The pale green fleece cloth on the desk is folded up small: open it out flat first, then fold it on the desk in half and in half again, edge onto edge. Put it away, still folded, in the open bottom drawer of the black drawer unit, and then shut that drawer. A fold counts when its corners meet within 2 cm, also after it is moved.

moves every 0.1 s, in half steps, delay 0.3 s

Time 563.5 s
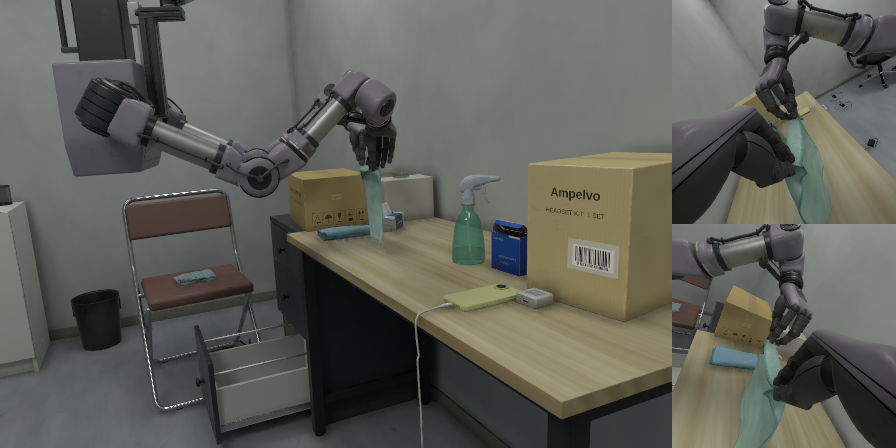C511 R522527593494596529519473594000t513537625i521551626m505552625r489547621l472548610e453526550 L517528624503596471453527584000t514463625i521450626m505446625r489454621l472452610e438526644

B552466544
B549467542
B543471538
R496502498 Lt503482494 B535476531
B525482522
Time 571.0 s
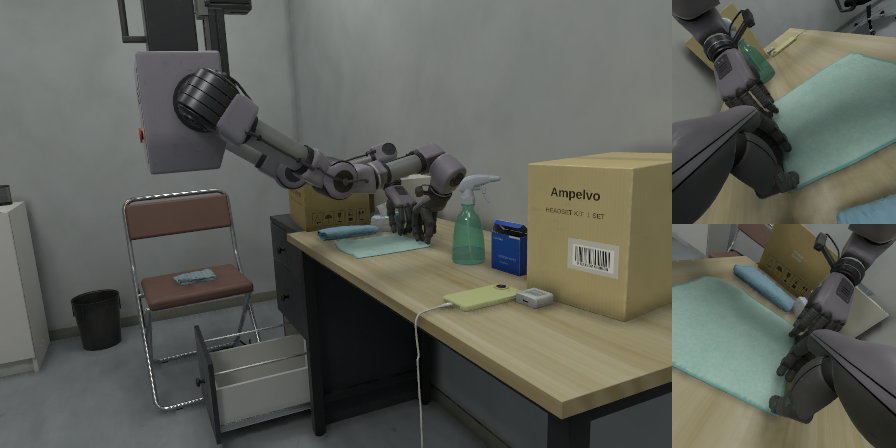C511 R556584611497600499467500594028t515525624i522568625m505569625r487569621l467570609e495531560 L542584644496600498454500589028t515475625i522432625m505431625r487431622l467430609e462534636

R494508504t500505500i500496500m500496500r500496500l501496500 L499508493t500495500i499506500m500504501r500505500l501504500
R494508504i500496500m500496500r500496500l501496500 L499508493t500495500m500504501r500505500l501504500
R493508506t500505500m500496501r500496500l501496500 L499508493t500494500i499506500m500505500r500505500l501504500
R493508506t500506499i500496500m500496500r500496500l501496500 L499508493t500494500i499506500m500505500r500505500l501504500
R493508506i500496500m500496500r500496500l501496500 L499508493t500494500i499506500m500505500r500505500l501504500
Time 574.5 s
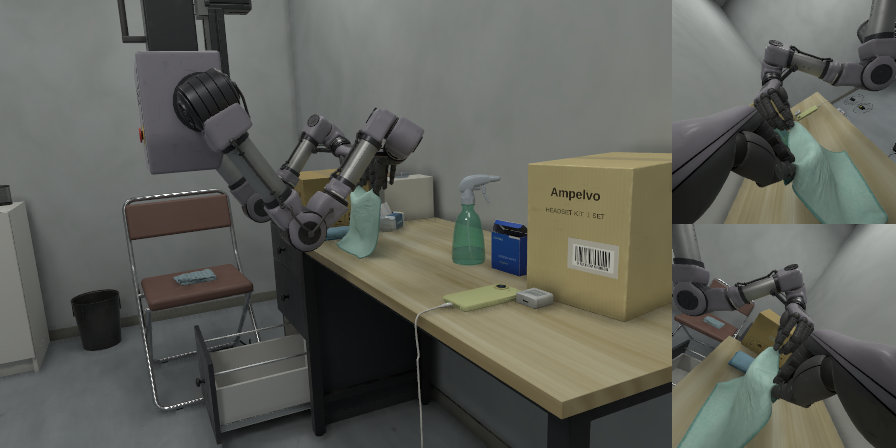C511 R521541599485590540481457588000t514539625i521553626m505550626r489547622l472548609e476557541 L509541627518590461452542577000t514463625i521450625m505449625r489453622l472452609e436558638

R447462477511498505500 L447462482488502497500
R468476487 L469478490
hold
L500498500498500499500
hold
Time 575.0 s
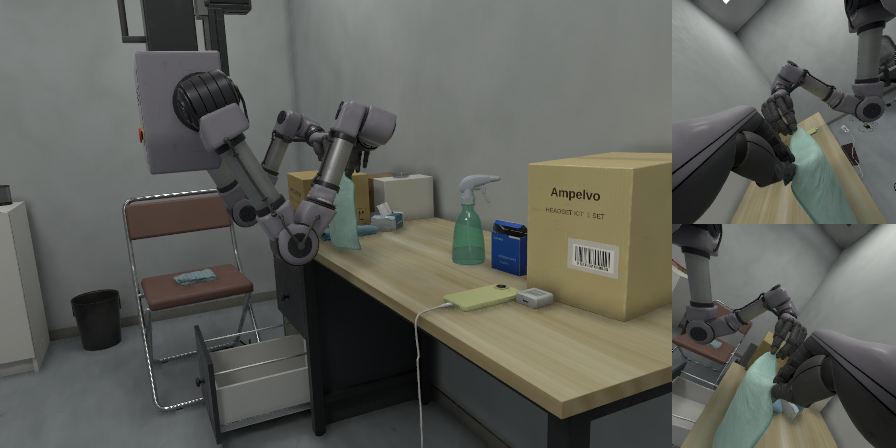C511 R504529592482585550482447583000t514539625i521553626m505550626r489547622l472548609e472562528 L492529621521585452455552572000t514463625i521450625m505449625r489453622l472452609e423561648

L500500500
hold
hold
hold
hold
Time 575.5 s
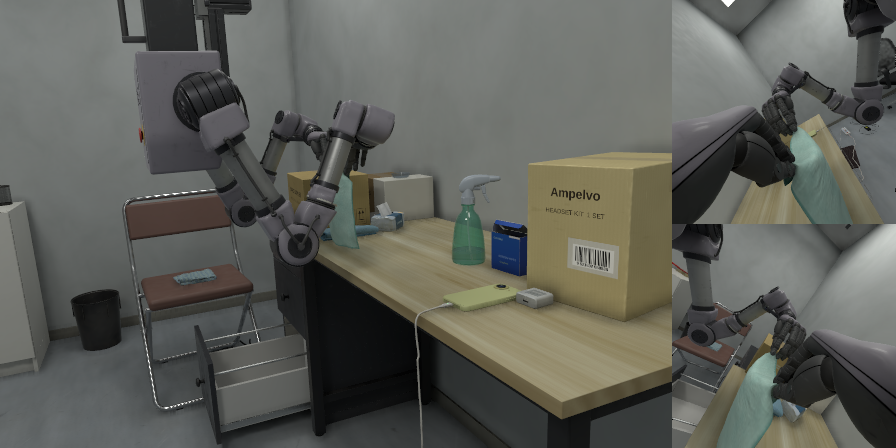C511 R503529592481585550482447583000t514539625i521553626m505550626r489547622l472548609e472562527 L491528621522585451455553572000t514463625i521450625m505449625r489453622l472452609e421561649

hold
hold
hold
R507516503 L508516502502500501500
R516534508498502499500 L518534504504500502500
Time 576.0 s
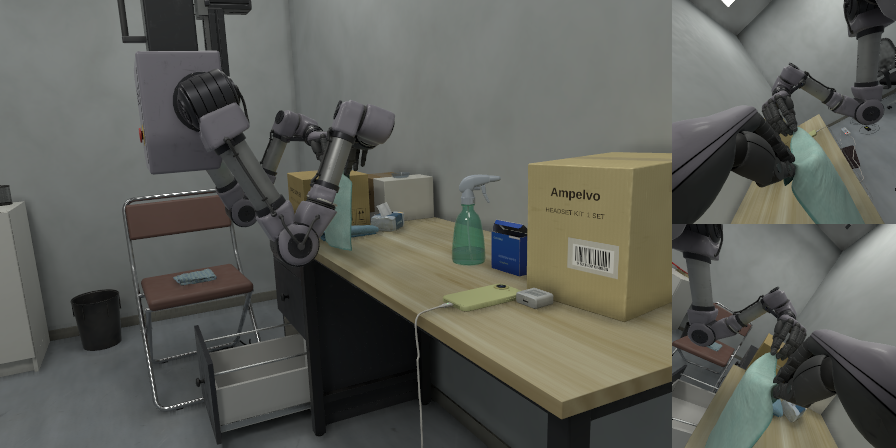C511 R503529592481585550482447583000t514539625i521553626m505550626r489547622l472548609e472562527 L492528621522585451455553572000t514463625i521450625m505449625r489453622l472452609e421561649

R525552514496502498500 L528552506504500502500
R533560520495502496500 L537560511505500503500
R543564522489502495500 L546564515511498505500
R553564525485500495500 L555564519514498507500
R559558525483500494500 L561560520516500508500
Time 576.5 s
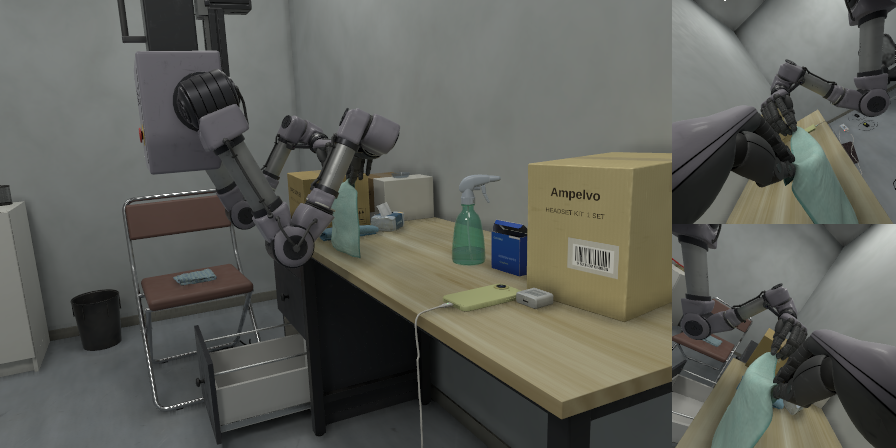C511 R507537594482585549482449584000t514539625i521553626m505550626r489547622l472548609e469563529 L496536622521586453454551573000t514463625i521450625m505449625r489453622l472452609e422563645

R562558529481500493500 L563558521518500508500
R562558529481502493500 L562558522520500509500
R561556526481502493500 L562556522518498508500
R562558527481502493500 L564558523518498508500
R560556528481500493500 L562558522518500508500
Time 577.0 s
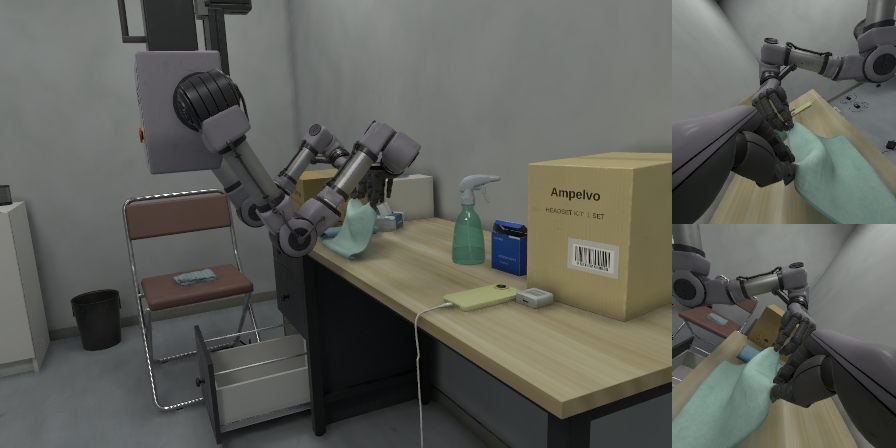C511 R522553600486592536480462590000t514539625i521553626m505550626r489547622l472548609e470560541 L511553628514592464451538578000t514463625i521450625m505449625r489453622l472452609e432560635

R556556526481498493500 L559556521519502507500
R553552525481496493500 L555552519519502507500
R547548522482496492500 L549548514519504507500
R543548520484496492500 L546548515517506506500
R543546520484494492500 L546546515517506506500
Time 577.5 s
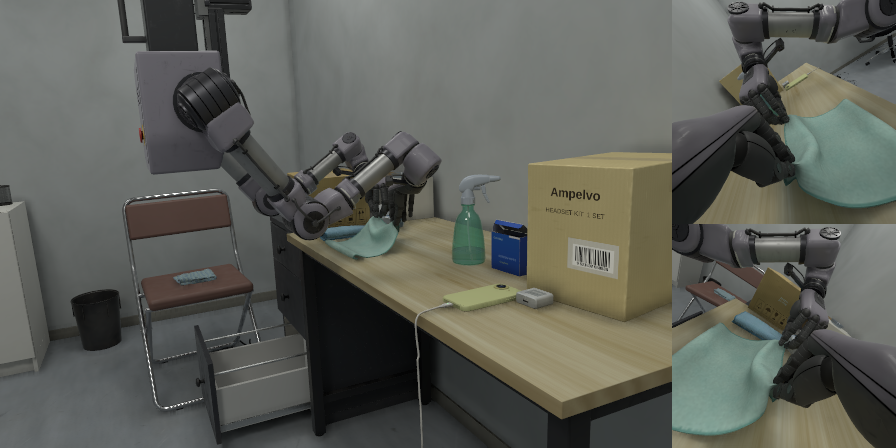C511 R537569607490597520478478595000t514539625i521553626m505550626r489547622l472548609e478553551 L526569634506598479449521584000t514463625i521450625m505449625r489453622l472452609e445553631

R542546519484494492500 L544546514517506506500
R536538517487494494500 L539538511514506504500
R525528512491496496500 L526528510510504502500
R513514506495498496500 L513514506506502501500
R504506502 L504506502
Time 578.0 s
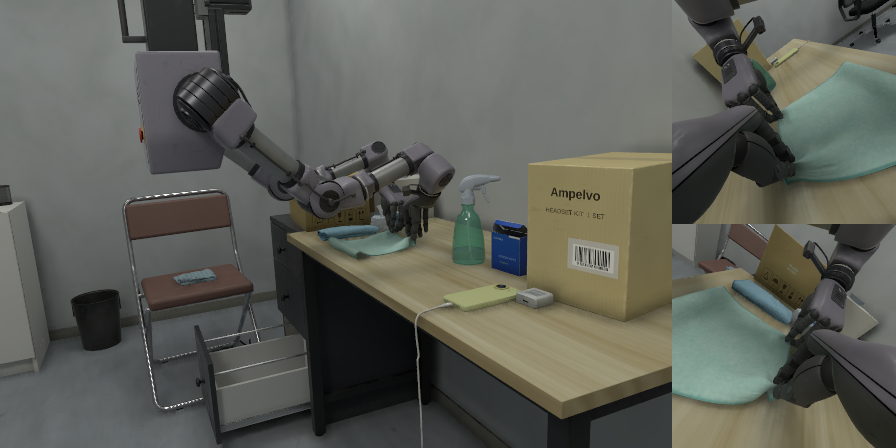C511 R549582612494600504472494596000t514539625i521553626m505550626r489547622l472548609e487542558 L538582638498600493453505588000t514463625i521450625m505449625r489453622l472452609e457542632

hold
hold
R495484496506500501500 L494484499494500495500
R488466492516500503500 L486466496485500491500
R475454486525500503500 L472454494479500484500
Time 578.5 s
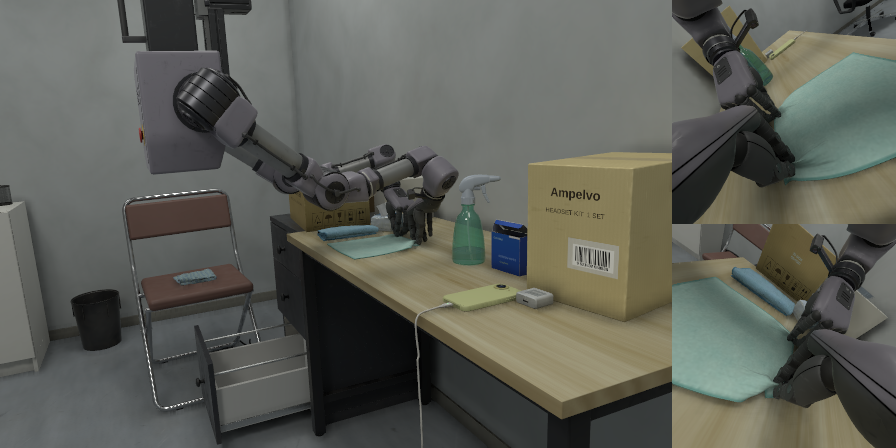C511 R552584613496600501470498595000t514539625i521553626m505550626r489547622l472548609e490537560 L541584640498600497455502589000t514463625i521450625m505449625r489453622l472452609e461537633

R463450480532500502500 L460450490474500479500
R450452475536502499500 L445454485474498475500
R443462471537504497500 L437462484477496474500
R437474469536506493500 L431472479479494470500
R433484469534506489500 L430484476482492467500
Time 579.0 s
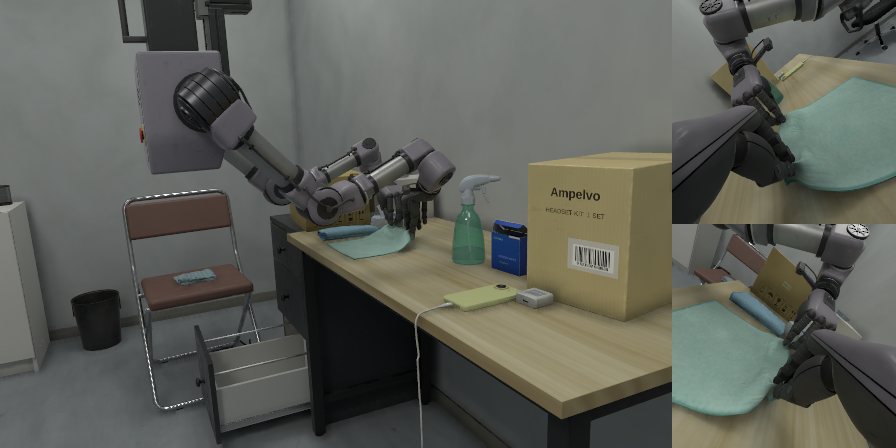C511 R546574610496598521471479593000t514539625i521553626m505550626r489547622l472548609e485545554 L535574637511598481456522587000t514463625i521450625m505449625r489453622l472452609e453546634

R425494467531510486500 L424496473487490467500
R420504467528512482500 L419506471493488468500
R420520467522514477500 L420520469499486469500
R424534469516516475500 L424534469505486471500
R440544477511512481500 L440544477506488478500
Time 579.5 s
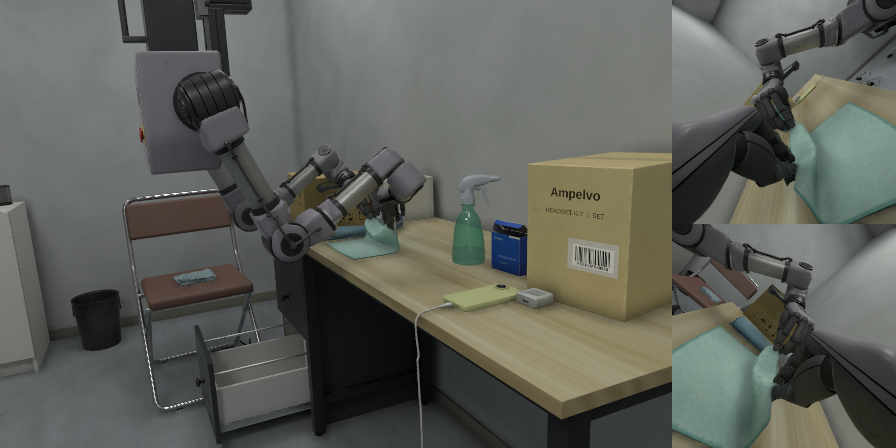C511 R529568603508587549473455585000t514539625i521553626m505550626r489547622l472548609e466563539 L518568631540587470460545580000t514463625i521450625m505449625r489453622l472452609e428563633

R460546486506508487500 L458546485504492486500
R481538493502506490500 L481538493504494491500
R491530496 L491530496
R495518497 L495518497
L498506499500500500500
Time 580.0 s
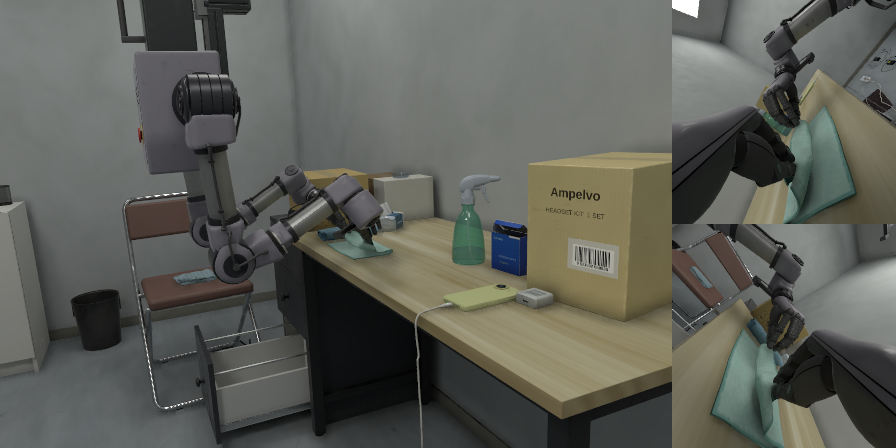C511 R514578597528578556474450583000t514539625i521553626m505550626r489547622l472548609e437570530 L503578625559578479462550577000t514463625i521450625m505449625r489453622l472452609e400570621

hold
hold
hold
hold
hold
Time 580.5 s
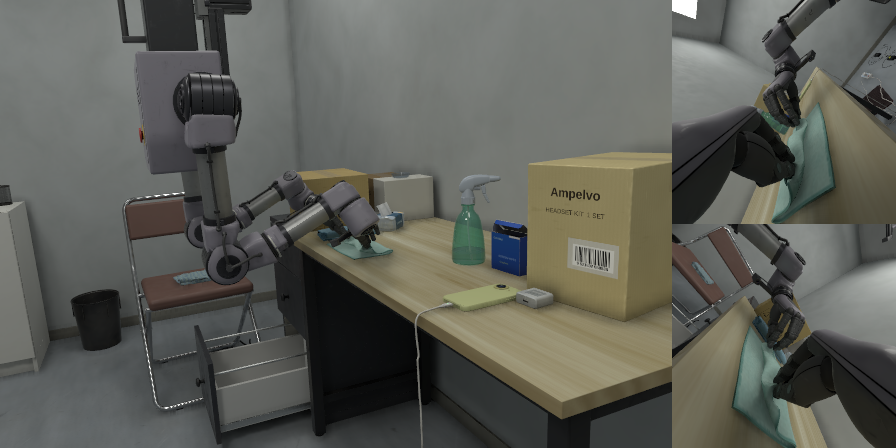C511 R513581596529578556474450583000t514539625i521553626m505550626r489547622l472548609e433570529 L502581625560577480462550577000t514463625i521450625m505449625r489453622l472452609e396570619

hold
R498500499t502515495i499491497m500497498r500502500l499502500 L498500499t502484495i499506498m500502499r500498500l499497500
R496500498t501502498i500503499m500507499r499512501l498511501 L496500498t502497498i501495501m500492500r499488501l497487502
R493500497t501487499i501515500m500520501r498524502l496518501 L493500497t501511499i502482500m500483500r498476502l496480501
R490500498t501482499i502519499m500516499r498518500l496520500 L491500496t501516500i502479500m500485500r498475501l496479500
R488500497t501480500i502518499m500515500r499515499l497513500 L489502495t501517500i502480498m500485500r499485499l497488499
R487500494t500490500i501509499m500507499l499507499 L487500494t500510500i501490499m500492500
R484498492i500503500l499505500 L485496495l499497499
